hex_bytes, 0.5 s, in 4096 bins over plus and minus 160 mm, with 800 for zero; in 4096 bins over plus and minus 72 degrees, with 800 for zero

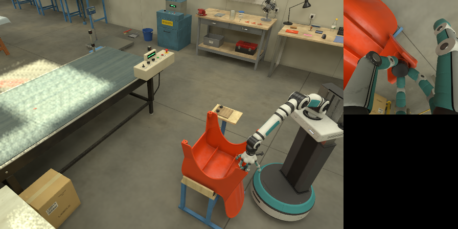R 532 1349 1093, 0 100 0, -67 0 -75, 28, tips 0 -22 146, 90 -29 145, 12 17 146, -13 19 146, -90 -29 145. Base. Camera 1840, 0 62 78, 100 0 0

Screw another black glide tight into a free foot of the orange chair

7FC7FF8037FF7F9E51E9E800800800800800800800800800800800800800800800800800800
